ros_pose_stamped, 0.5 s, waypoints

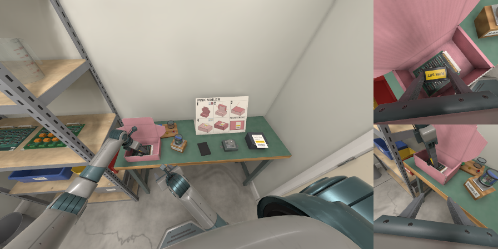R 475 16 908, 66 25 -71, 36 -93 1, 75. L 700 141 864, 23 -21 -95, -66 -76 0, 74. Base. Head -18 46. Camera 131 -24 1636, 66 -21 -72, -31 -95 0
right_pose: {position: {x: 0.4750, y: 0.0159, z: 0.9083}, orientation: {x: -0.909, y: -0.170, z: -0.375, w: 0.067}}
right_gripper: {position: 0.0752}
left_pose: {position: {x: 0.6995, y: 0.1410, z: 0.8643}, orientation: {x: 0.925, y: -0.345, z: 0.147, w: 0.057}}
left_gripper: {position: 0.0741}
base: {forward: 0.0000, left: 0.0000, turn_left: 0.000}
head: {pan: -0.313, tilt: 0.804}

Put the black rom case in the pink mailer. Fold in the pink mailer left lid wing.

right_pose: {position: {x: 0.4751, y: 0.0158, z: 0.9083}, orientation: {x: -0.909, y: -0.170, z: -0.375, w: 0.067}}
left_pose: {position: {x: 0.6996, y: 0.1416, z: 0.8509}, orientation: {x: 0.925, y: -0.345, z: 0.147, w: 0.057}}
left_gripper: {position: 0.0911}
base: {forward: 0.0000, left: 0.0001, turn_left: 0.000}
